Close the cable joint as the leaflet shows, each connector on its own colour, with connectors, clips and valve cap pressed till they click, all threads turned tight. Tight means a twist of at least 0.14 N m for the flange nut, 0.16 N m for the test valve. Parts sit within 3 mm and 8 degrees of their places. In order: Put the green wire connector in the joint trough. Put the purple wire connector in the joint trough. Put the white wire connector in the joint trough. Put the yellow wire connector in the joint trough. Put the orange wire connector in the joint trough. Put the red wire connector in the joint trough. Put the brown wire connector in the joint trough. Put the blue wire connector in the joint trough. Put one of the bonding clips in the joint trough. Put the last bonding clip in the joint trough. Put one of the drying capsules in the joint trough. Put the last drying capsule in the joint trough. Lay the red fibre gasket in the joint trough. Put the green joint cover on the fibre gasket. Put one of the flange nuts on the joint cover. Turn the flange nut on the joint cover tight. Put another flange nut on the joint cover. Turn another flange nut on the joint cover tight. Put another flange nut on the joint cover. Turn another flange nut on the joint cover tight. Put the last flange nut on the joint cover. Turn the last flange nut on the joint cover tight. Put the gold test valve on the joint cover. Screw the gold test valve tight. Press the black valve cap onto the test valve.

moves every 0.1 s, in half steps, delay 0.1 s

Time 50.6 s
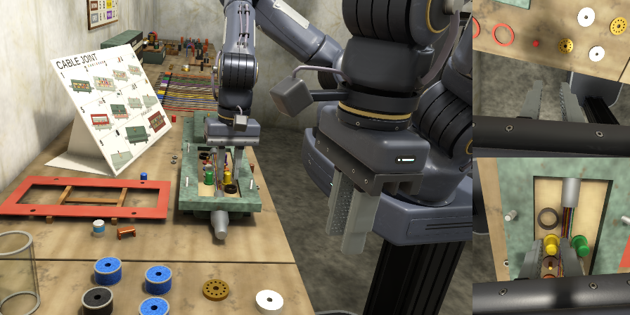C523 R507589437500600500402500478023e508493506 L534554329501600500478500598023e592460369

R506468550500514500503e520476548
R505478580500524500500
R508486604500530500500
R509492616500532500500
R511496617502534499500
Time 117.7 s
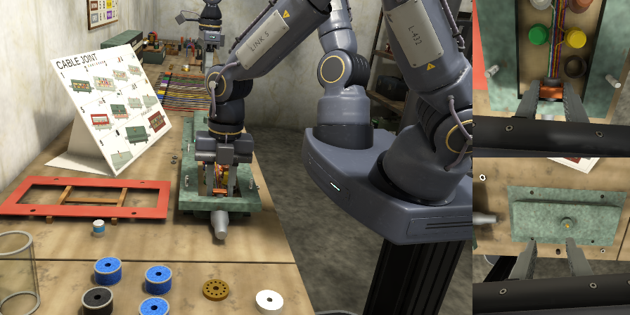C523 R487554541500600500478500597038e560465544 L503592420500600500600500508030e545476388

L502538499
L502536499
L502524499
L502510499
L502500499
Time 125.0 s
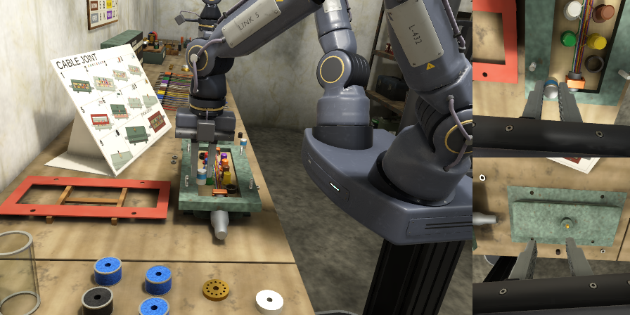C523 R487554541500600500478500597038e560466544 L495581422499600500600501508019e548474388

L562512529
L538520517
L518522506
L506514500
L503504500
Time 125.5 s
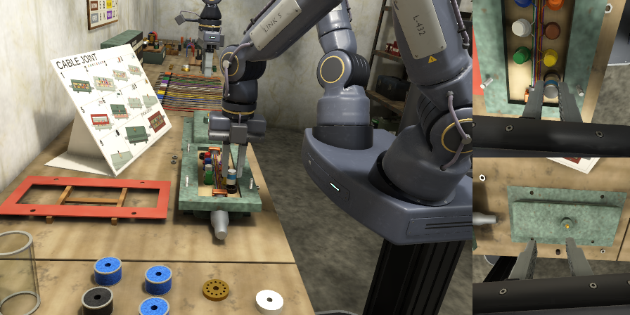C523 R487554541500600500478500597038e560466544 L509585429500600500600500508019e550471391

hold
hold
L502502499487500498500e488506520
L503504500475500498500
L501504502480500498500
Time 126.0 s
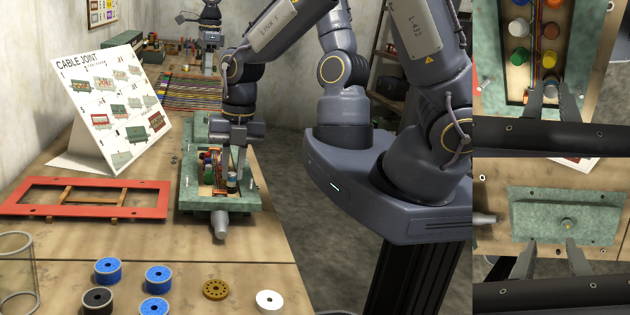C523 R487554541500600500478500597038e560466544 L509586429501600494600499508019e549472393

L500504500
L502504499
L503502500501500502500
L503500500507500502500
L502500499514500501500
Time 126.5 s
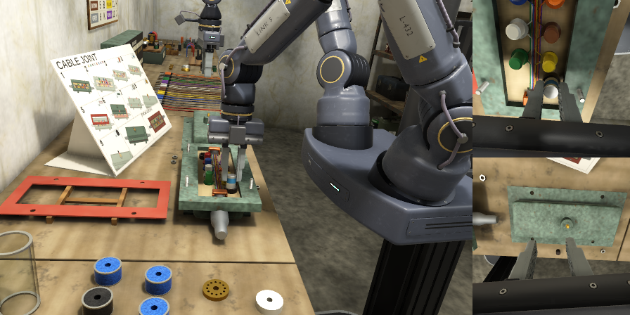C523 R487554541500600500478500597038e560466544 L509587429501599489600500508019e547472398

L502500499517500501500
L502502496515500503500
hold
hold
hold
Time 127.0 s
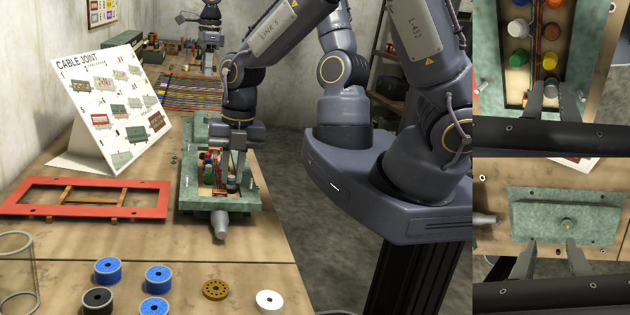C523 R487554541500600500478500597038e560466544 L509588429500600500600500508019e549473392

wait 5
L503500497
hold
hold
hold
L502502499
L502506499
L502508499
L503506497
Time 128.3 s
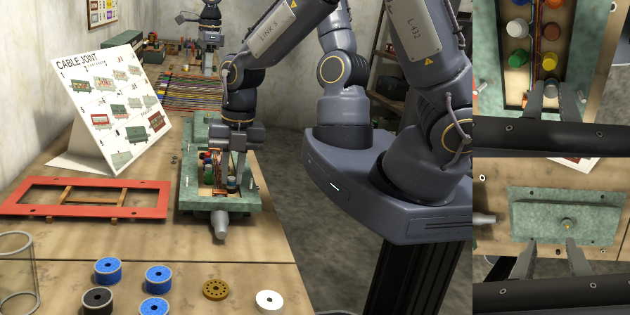C523 R487554541500600500478500597038e560466544 L509589429500600500600500509019e548473392

hold
hold
L502502499
hold
hold
L502502499500500500510
L502502499500500500507
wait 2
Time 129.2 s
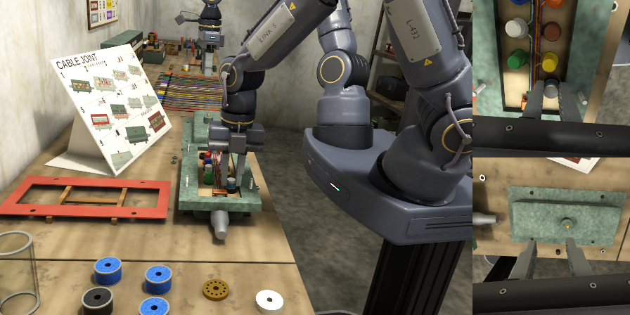C523 R487554541500600500478500597038e560466544 L509589429500600500600500508019e548473392

hold
hold
L504498499
hold
hold
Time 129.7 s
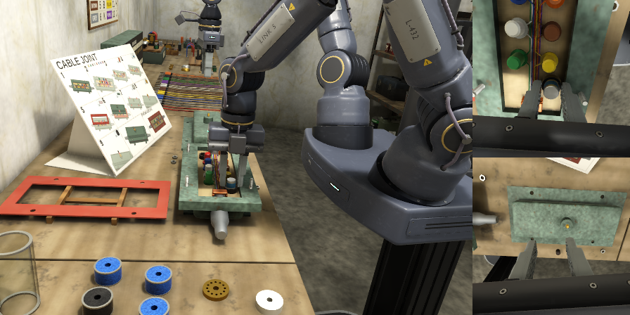C523 R487554541500600500478500597038e560466544 L509590429500600500600500509026e547473392

hold
R513500494 L502482499
R526504488500500500492 L503462497
R544520481 L505448490501496502500
R559540473 L507446478500490500500
R569558470 L514446451500476500500
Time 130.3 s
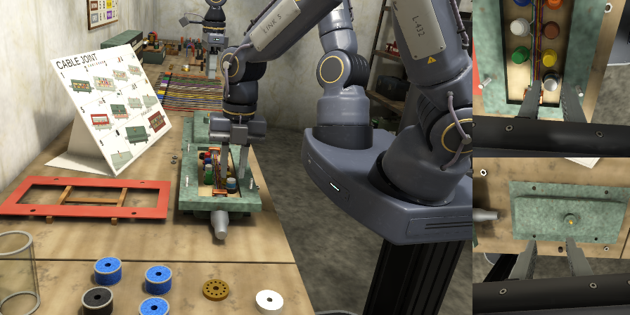C523 R491556539500600500478500597034e563464542 L509583428500600500600500509026e551470390

R573568469 L519450426500464500500
R575572468 L526454407502454499500
R573572469 L529458399502452499500
R567576471 L529462396500450500500
R560578472 L528464397498450501500
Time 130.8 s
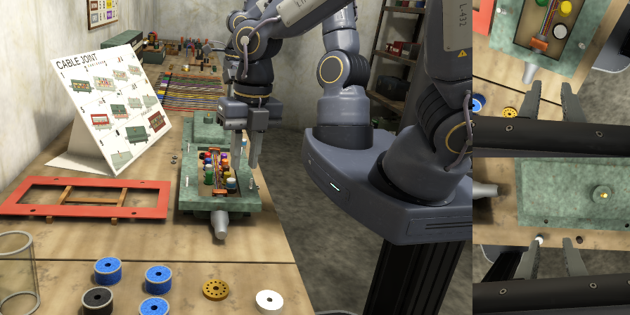C523 R510574532500600500478500598030e566461539 L514571409500600501591500541026e568463380

R546576479e463528537 L528466397499450498500
R531568487e457534539 L528468397499450498500
R518554493e459532532 L528470394500448500500
R509536495 L529470396500448500500
R506516498 L529470396500448500500
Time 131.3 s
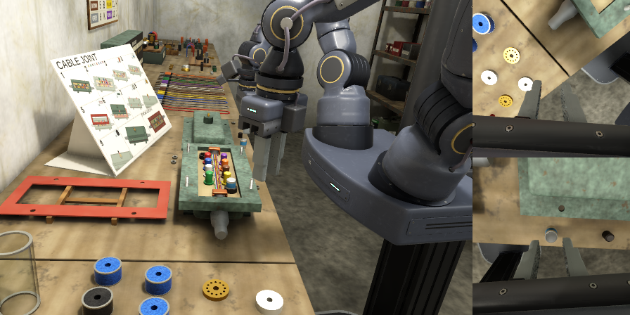C523 R520593527500600500478500597030e557468547 L521562382500600500563500578026e585459375

R503504500 L528472397500448500500
L529474396499448498500
L530474393499448498500
L528476394498450501500
L530480393498448501500
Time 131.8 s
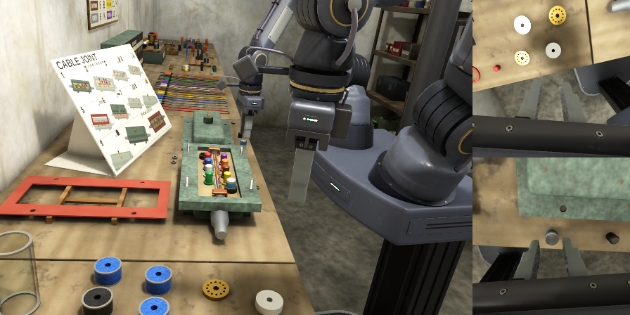C523 R520595527500600500478500597030e555469548 L528555354500600501520499598026e594458373

L527488406500452500500
L525496418499458498500
L516506444499472498500
L510512468498484501500
L505512485
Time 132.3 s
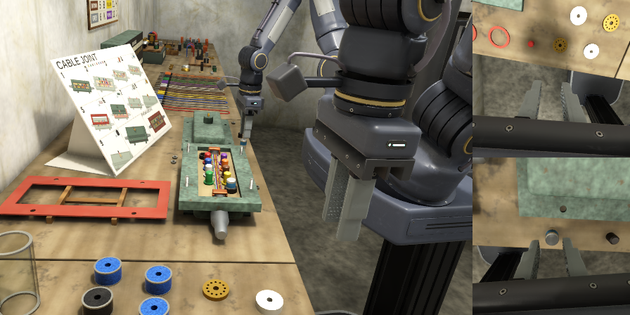C523 R520595527500600500478500597030e555469548 L534553331500600500481500598026e593460370

hold
L503500500500500500500
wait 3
R501500502 L501498502
L501498504
hold
L501498502
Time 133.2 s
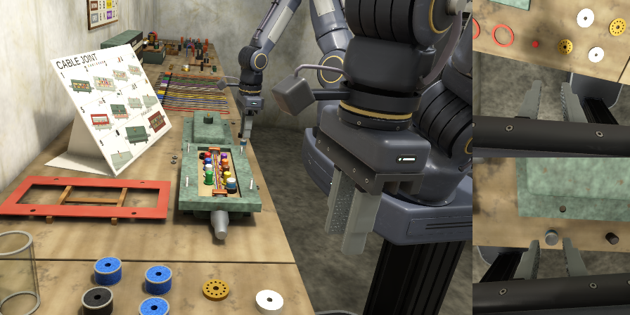C523 R520595527500600500478500597030e555470548 L534554330499600500478500597026e592460370

hold
hold
R501508502
R500516500
R500522500
R501524502
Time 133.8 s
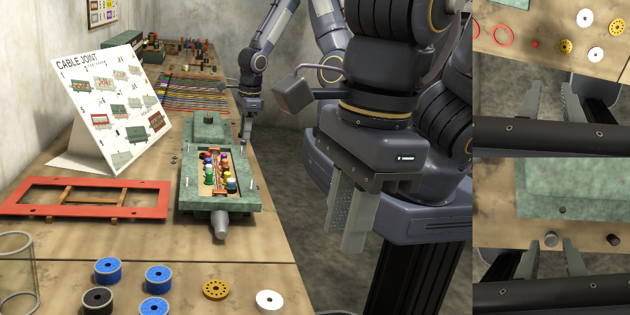C523 R520597527500600500478500597030e553471549 L534554330499600500478500598026e592460370

R501520502
R503514500
R503506500
hold
hold
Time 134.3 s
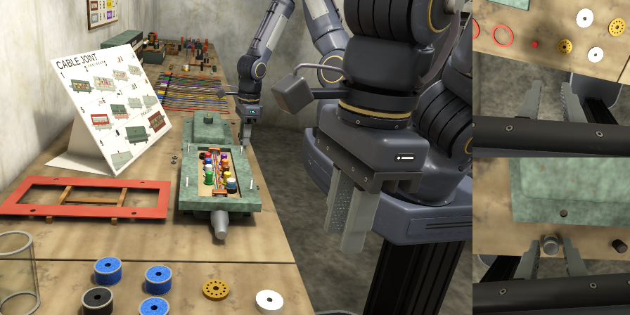C523 R520601527500600500478500598030e549474551 L534554330499600500478500598026e592460370

R500498500500500500485
hold
hold
R503500500
hold
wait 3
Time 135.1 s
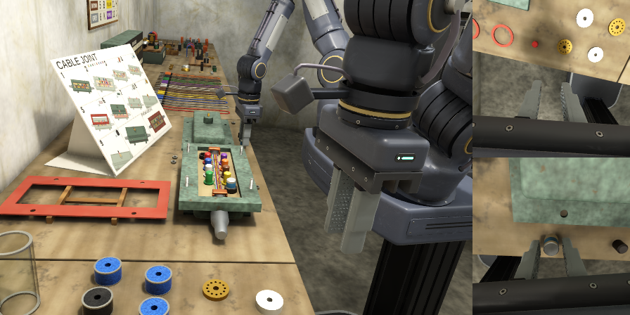C523 R520601527500600500478500598021e549474551 L534554330499600500478500598026e592460370

hold
hold
R501498502500500500496
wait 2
R502500499
hold
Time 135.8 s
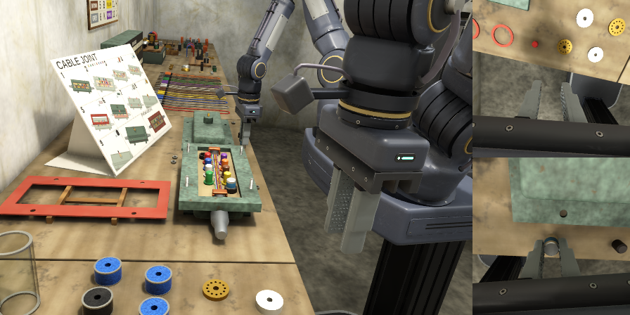C523 R520601527500600500478500598019e549474551 L534554330499600500478500598026e592460370

hold
R500482497500498500500
R498464491500496500500
R485452468500486500500
R473452441500476500500
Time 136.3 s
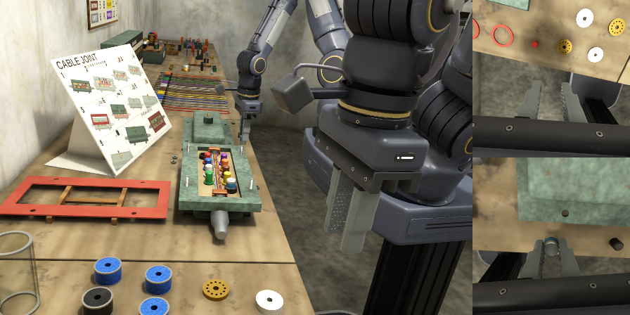C523 R519597526500600500476500597019e552472549 L534554330499600500478500598026e592460370

R462454422500468500500
R457460413500464500500
R455466407498462501500e455518494
R455470407498462501500
R455474407499462498500
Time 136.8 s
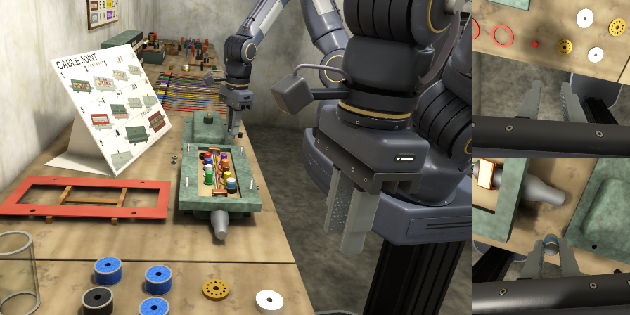C523 R508586504500600500447499585019e546471545 L534554330499600500478500598026e592460370

R453476406500462500500
R454480403498462501500
R455486407498462501500
R461498418500466500500
R469510437500474500500
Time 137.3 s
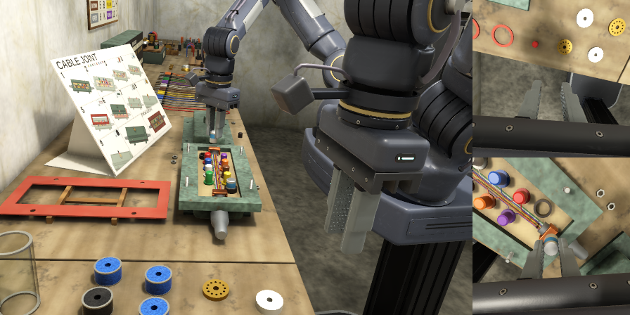C523 R496581479500600500421500562019e529479538 L534554330499600500478500598026e592460370

R483522462498484501500e457534481
R493524485498494501500
R499518498
hold
hold
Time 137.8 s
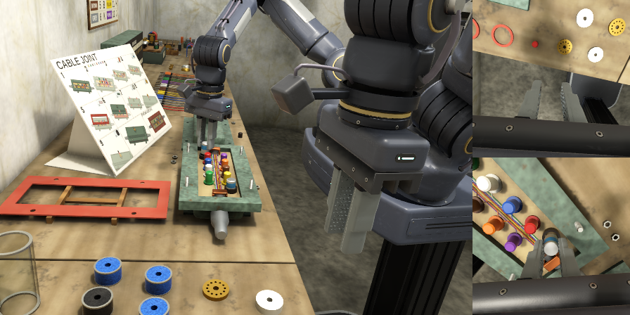C523 R492586472500600500416500554019e519486533 L534554330499600500478500598026e592460370

R503498500
R503498500502498499500
R500500500512498492500
R499502498521500487500
R499504498516502491500
R503504500507500496500
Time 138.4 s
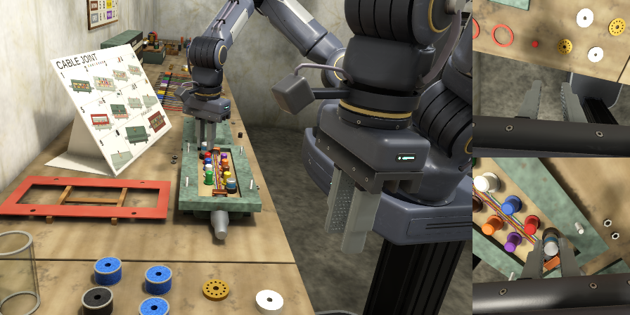C523 R492586471505600507415500553019e516488529 L534554330499600500478500598026e592460370

R501502502
R500502500498500501500
R500502500493500504500
R501502502487500509500
R504500502485500510500
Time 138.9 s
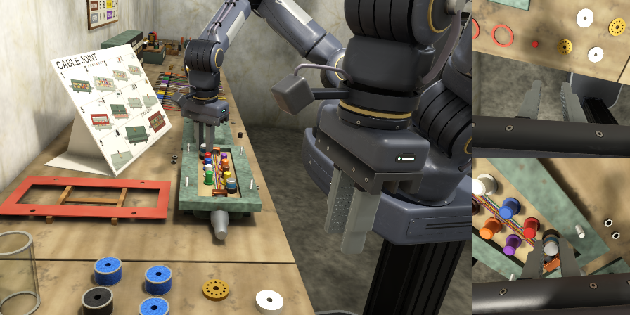C523 R492587471506599509415500553019e515489528 L534554330499600500478500598026e592460370

R504500502488500508500
R504500502493500504500
hold
hold
R501502502
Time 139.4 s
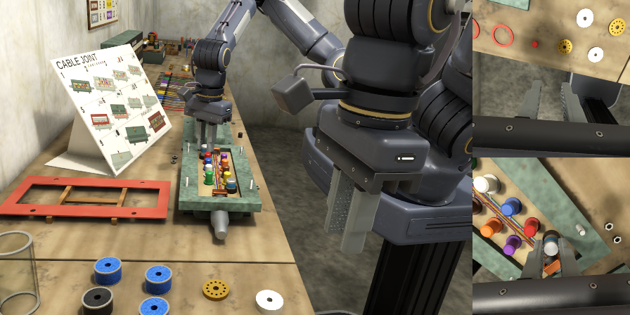C523 R492588471500600500415500553019e518487532 L534554330499600500478500598026e592460370

R503506500
R503508500
R503506500
R501504502
hold
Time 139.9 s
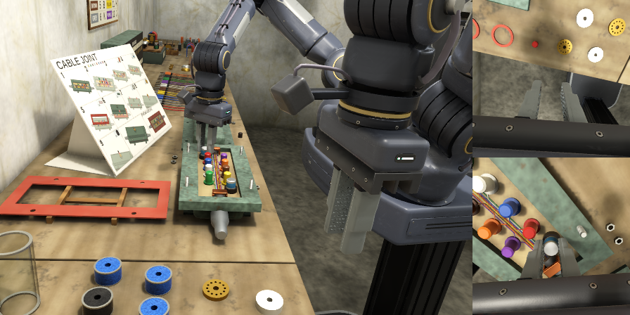C523 R492589471500600500415500553019e518487532 L534554330499600500478500598026e592460370

hold
R501500502500500500510
R503500500500500500507
hold
hold
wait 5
